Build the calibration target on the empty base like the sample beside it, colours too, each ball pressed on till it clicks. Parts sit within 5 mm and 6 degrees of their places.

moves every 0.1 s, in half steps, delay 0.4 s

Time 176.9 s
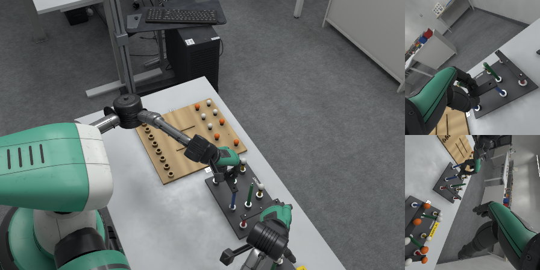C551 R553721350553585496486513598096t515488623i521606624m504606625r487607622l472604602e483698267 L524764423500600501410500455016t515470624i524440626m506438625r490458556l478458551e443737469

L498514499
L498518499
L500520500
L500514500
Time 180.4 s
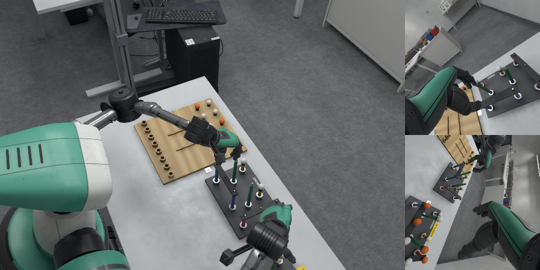C551 R553721349553585496486513598096t515488623i521606624m504606625r487607622l472604602e483697267 L524753432500600502413501450039t514480625i524427626m506427625r490460566l479461559e439733473

L491518606500494500500
L491520606500494500500
L491524604500494500500
L492534599500494500500e466506513
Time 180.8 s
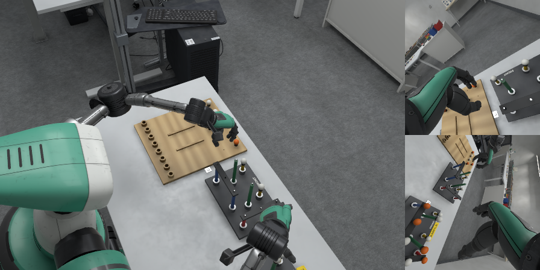C551 R553721350553585496486513598096t515488623i521606624m504606625r487607622l472604602e483698267 L522757457500600501416500446039t514480625i524427626m506427625r490460566l479461559e428735481

L493556580e469512510
L494578557501498498500e474522506
L497596529e479532502
L498598510
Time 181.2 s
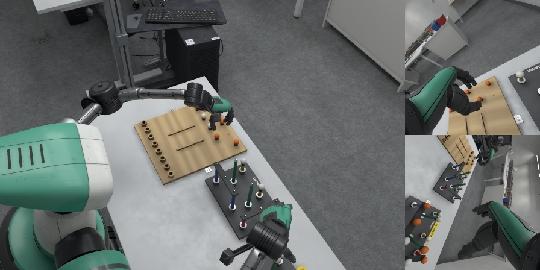C551 R553721350553585496486513598096t515488623i521606624m504606625r487607622l472604602e483698267 L520760475500600500418500443039t514480625i524427626m506427625r490460566l479461559e420737484

L497580500
L498556499
L500528500
hold
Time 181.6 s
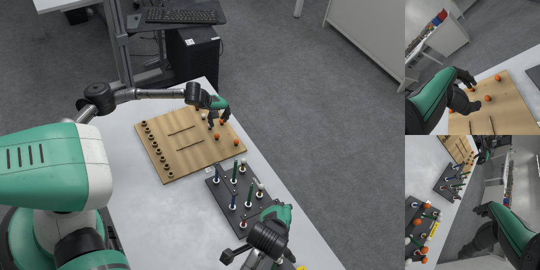C551 R553721350553585496486513598096t515488623i521606624m504606625r487607622l472604602e483697267 L519776491500600500419500441039t514480625i524427626m506427625r490460566l479461559e415741486

hold
hold
hold
hold
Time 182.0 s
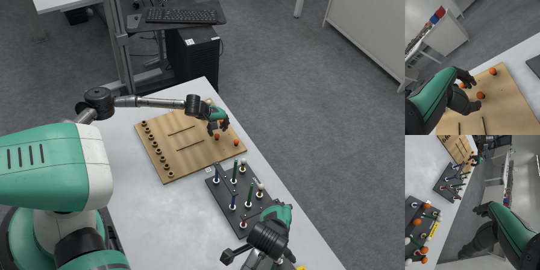C551 R553721350553585496486513598096t515488623i521606624m504606625r487607622l472604602e483698267 L519788491500600501419500441039t514480625i524427626m506427625r490460566l479461559e414745485

L500498497
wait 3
L499512502t501493500i500507500m500505500
L499524502
L497530500499500502500i500507500m500505500
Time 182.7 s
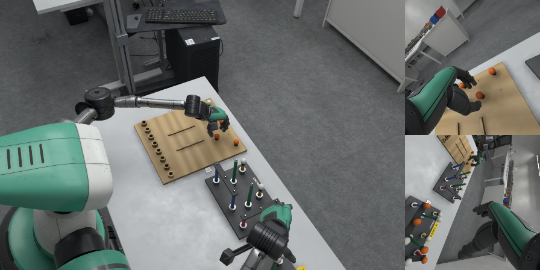C551 R553721350553585496486513598096t515488623i521606624m504606625r487607622l472604602e483698267 L519788491500600501419500441039t514480625i524427626m506427625r490460566l479461559e414745485

L498524499t500494500i500507500m500505500
L498516499t500495500i500507500m500505500
Lt500495500i500507500m500505500
Lt500494500i500507500m500505500
Lt500499499i499502499m500505500
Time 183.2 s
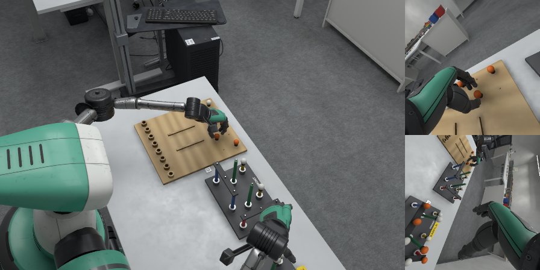C551 R553721350553585496486513598096t515488623i521606624m504606625r487607622l472604602e483698267 L519792491500600500419500441027t515474625i524433626m506431625r490460566l479461559e413747485

Li499501499m500505500
Lt500494498i499506498m500501499
Lt501488498i499508499m500501499r500500499l500500499
L500500500t501487497i499508498m500502498r500500497l500500497
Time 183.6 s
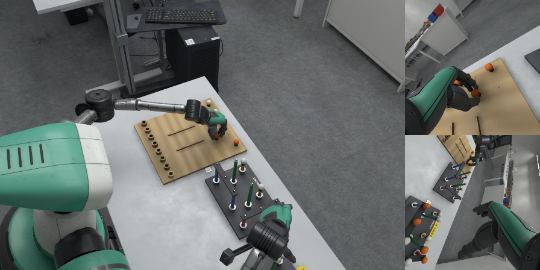C551 R553721350553585496486513598096t515488623i521606624m504606625r487607622l472604602e483698267 L519794491499600500419500441017t515470625i524439626m506437625r490460566l479461559e413747485

Ll501500497
Lm500504498r500500497
L500496500r500500497l501499497
L500486500
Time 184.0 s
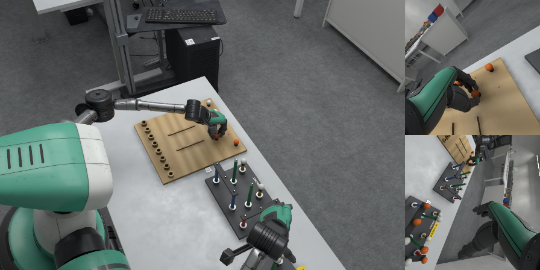C551 R553721350553585496486513598096t515488623i521606624m504606625r487607622l472604602e483698267 L519794491500600500419500441014t515469625i524441626m506439625r490460566l479461559e413747485

L500468500r500500497
L500448500r500500497l500500498
L500424493e505470506
L499408480e508464506
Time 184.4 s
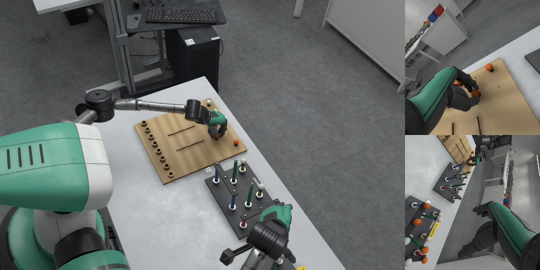C551 R553721350553585496486513598096t515488623i521606624m504606625r487607622l472604602e483698267 L519794491499600500419500441013t515468625i524441626m506439625r490460562l479461556e414747485

L497416452r500499498l500499499
L495434423
L496448404i498508498l500499499
L497452400t501487497r499499499l500499499
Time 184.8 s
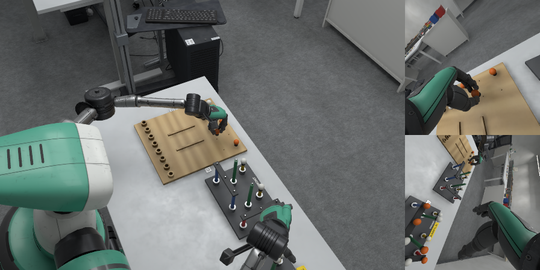C551 R553721350553585496486513598096t515488623i521606624m504606625r487607622l472604602e483698267 L519785490500600500419500441013t515468625i524441626m506439625r490460559l479460553e414744485

L497454400t501486496i498509497m500505498
L495456399t502486496r499498499
L495456399e545480481
L495456399e549478476
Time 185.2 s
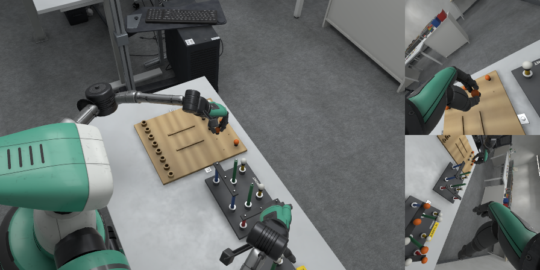C551 R553721350553585496486513598096t515488623i521606624m504606625r487607622l472604602e483698267 L518770477500600500419500441013t515468625i524441626m506439625r491459557l479459552e417740485

L496458402500500500500e551478472
L496464409
L496494439
L498518472
